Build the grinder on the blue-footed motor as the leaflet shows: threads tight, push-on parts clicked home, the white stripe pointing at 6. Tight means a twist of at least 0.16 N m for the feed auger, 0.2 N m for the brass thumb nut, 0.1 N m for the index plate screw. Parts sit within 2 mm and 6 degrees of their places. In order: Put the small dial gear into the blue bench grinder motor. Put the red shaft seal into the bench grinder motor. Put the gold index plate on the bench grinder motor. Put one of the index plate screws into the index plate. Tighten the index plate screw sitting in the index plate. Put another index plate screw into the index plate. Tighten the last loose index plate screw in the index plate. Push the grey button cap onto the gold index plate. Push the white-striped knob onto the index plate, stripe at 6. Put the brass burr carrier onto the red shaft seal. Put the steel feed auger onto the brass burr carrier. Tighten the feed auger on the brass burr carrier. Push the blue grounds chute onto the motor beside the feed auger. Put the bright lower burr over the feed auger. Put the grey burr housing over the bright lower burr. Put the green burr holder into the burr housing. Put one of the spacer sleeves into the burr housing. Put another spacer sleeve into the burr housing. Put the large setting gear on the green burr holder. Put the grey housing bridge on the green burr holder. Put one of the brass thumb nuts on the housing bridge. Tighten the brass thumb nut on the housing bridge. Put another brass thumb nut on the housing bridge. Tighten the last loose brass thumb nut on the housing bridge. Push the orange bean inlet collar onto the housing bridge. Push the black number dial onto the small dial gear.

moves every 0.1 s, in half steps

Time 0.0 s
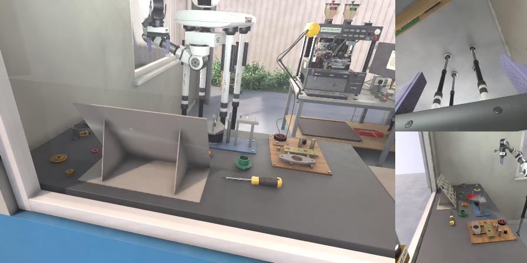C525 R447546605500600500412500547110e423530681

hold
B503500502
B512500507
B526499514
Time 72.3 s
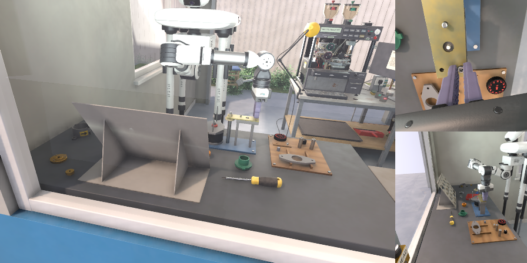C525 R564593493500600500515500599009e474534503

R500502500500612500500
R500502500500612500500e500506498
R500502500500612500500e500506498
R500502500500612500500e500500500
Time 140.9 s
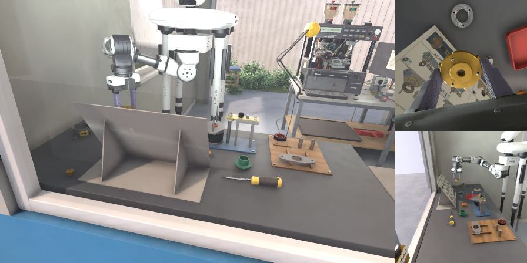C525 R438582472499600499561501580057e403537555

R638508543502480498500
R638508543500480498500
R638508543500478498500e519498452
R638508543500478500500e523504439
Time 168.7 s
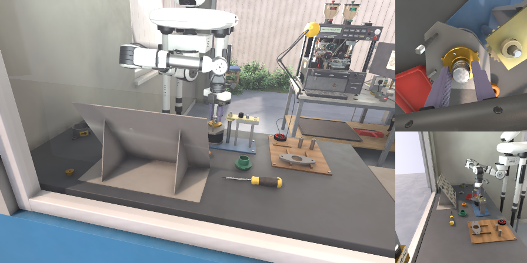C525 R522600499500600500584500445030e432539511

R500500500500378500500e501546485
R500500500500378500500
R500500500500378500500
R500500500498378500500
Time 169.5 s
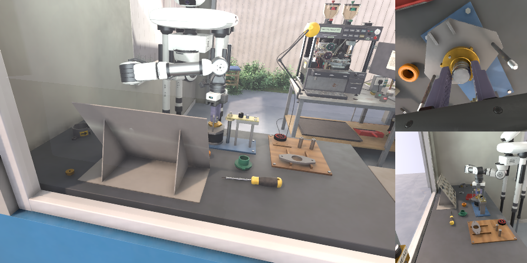C525 R522601499500600500540500591030e432554506

R500498502500378500500e502498500
R500500500500378500500
R500500500500378500500e500502500
R500500500500378500500e498492502
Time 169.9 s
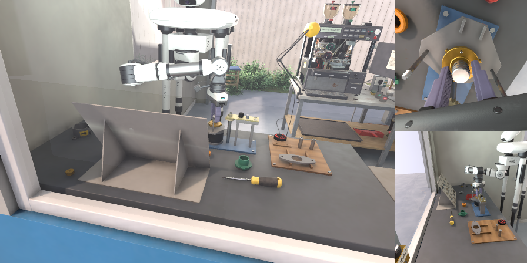C525 R522600499500600500457500590030e432555506

R500500500500378500500
R500500500500376500500
R500500500500376500500e502498500
R500500500500378500500e500486502
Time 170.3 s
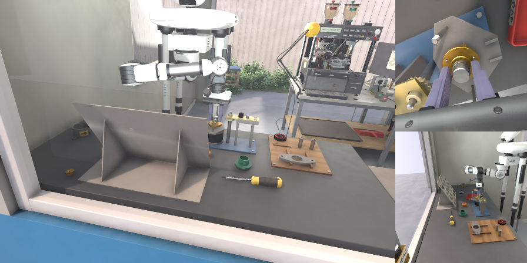C525 R522600499500600500403500525030e433556506

R500500500498378500500
R500500500500378500500e500500500
R500500500500378500500e500490502
R500500500500378500478
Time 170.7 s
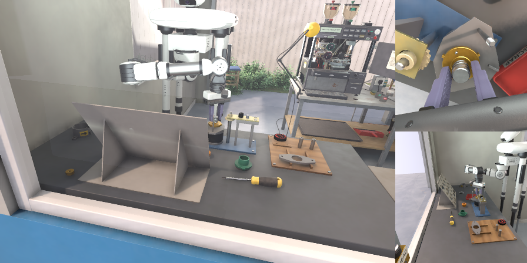C525 R522600499500600500412500453030e432554506

R500500500500376500500
R500502500500384500500
R500502500500426500500
R500500500498470500500
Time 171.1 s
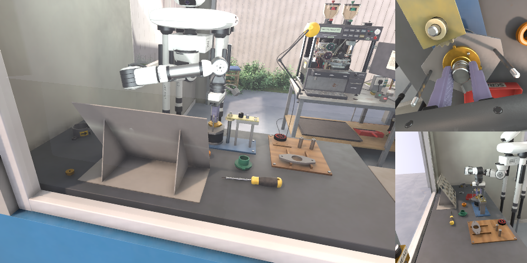C525 R522601499500600500469500405024e433559506

hold
hold
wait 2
R500498500500550500500
R500498500500598500500
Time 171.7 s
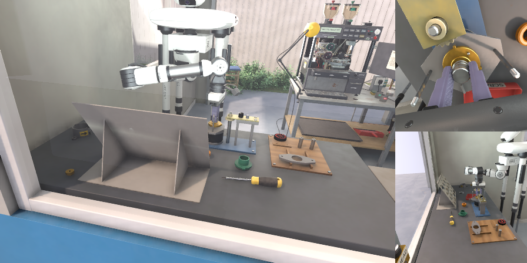C525 R522601499500600500468500405024e433558506

R500498500500622500500
R500498500500624500500
R500498500500626500500
R500498500500626500500
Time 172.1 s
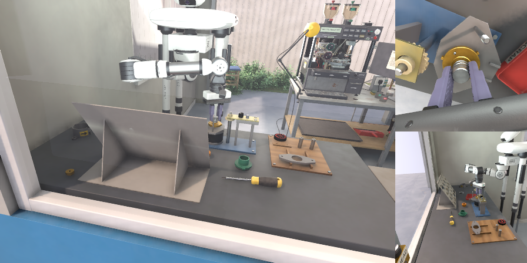C525 R522601499500600500404500472024e432551507

R500498500500624500500
R500498500500624500500
R500498500500626500500
R500498500500626500500
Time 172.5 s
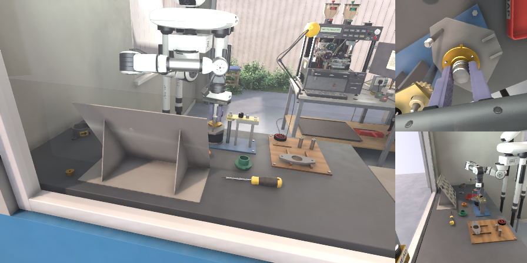C525 R522601499500600500417500556024e432543509

R500498500500624500500
R500498500500624500500
R500498500500624498500
R500498500500626498500e499488506
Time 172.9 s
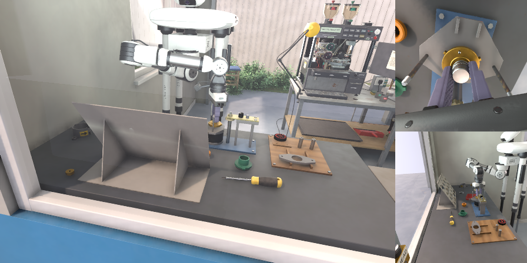C525 R522601499500600500491500600024e433534512

R500498500500626500500
R500498500500624500500e499508496
R500498500500624500500e498504498
R500498500500626500500e497516494
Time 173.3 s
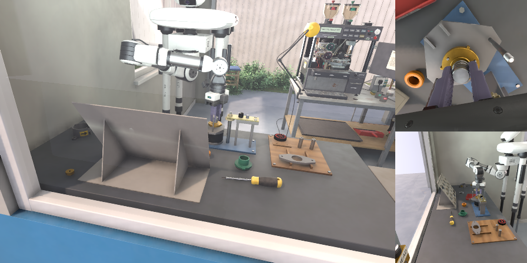C525 R522601499500600500563500578024e433535512

R500498500500626500500e500500500
R500498500500624498500e498504500
R500498500500624500500e498500500
R500498500500626500500e500494502
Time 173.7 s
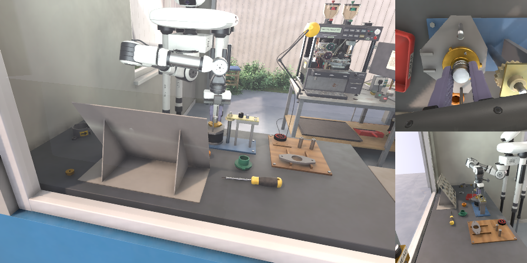C525 R522601499500600500600500490024e433535511

R500498500500626498500e498500502
R500498500500624500500
R500498500500624500500e504470509
R502498500500618498500
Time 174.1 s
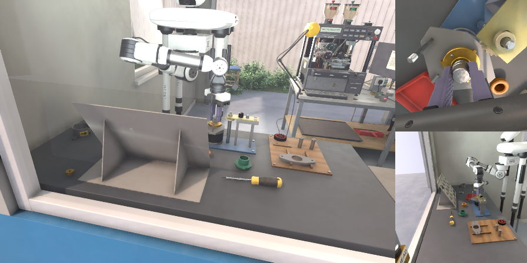C525 R522601499500600500556500417024e433532513

R502498500500576498500
R502498500500530500500
hold
hold
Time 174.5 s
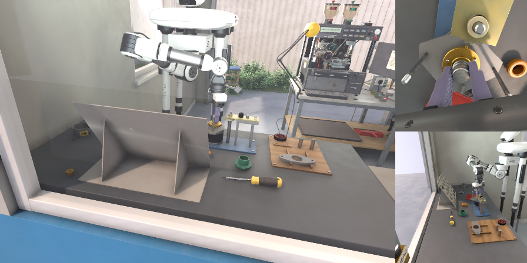C525 R522601499499600500525501403024e434528514

R502498500500488498510
R502498500500470498506
R502498500500434500500
R502498500500398500500e493542485
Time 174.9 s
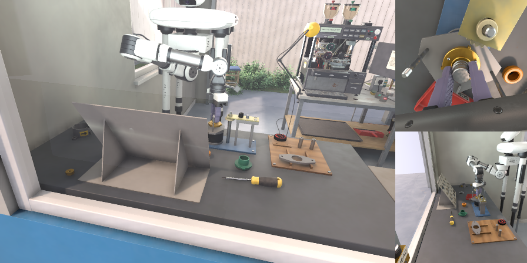C525 R522601499500600500545501411027e433530513

R500498500500378500500
R498502500500376500500
R500500500500376500500
R500500502500376500500e497546486
